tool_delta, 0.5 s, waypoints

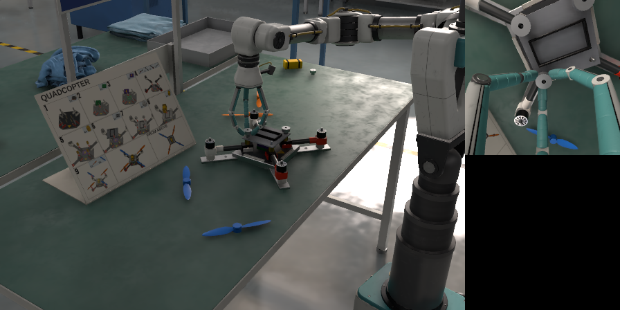R 41 730 1457, 0 100 0, 8 0 -100, 18, tips 0 -13 199, 14 9 199, -14 8 199. Base. Camera 817, 0 49 87, 100 0 0

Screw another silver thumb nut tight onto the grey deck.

R502502500500500647485t501512496i478488490m520491492 B500500500
